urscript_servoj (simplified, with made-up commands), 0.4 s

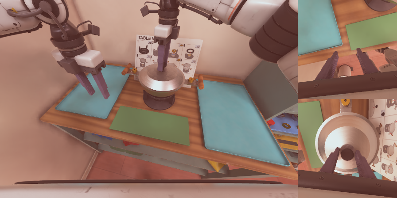R joints 106 6 -93 47 -77 100 159, 579 -66 233, 0 0 -100, 90 -44 0, 48. L joints 109 47 -93 109 -74 96 -134, 418 199 207, 0 0 -100, -29 -96 0, 58. Torso joints 380. Base. Head 0 50. Camera 147 0 494, 64 0 -77, 0 -100 0
right: servoj([1.8448, 0.0968, -1.6199, 0.8289, -1.3523, 1.7395, 2.7704])
right: rq_move(159)
left: servoj([1.9073, 0.8191, -1.6245, 1.9027, -1.2920, 1.6785, -2.3465])
left: rq_move(140)
set_torso([0.380])
set_base([0.000, 0.000, 0.0000])
set_head([-0.0006, 0.8734])

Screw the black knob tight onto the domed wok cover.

right: servoj([1.8285, 0.0997, -1.5797, 0.8337, -1.3894, 1.7569, 1.8403])
set_base([0.000, 0.000, -0.0004])
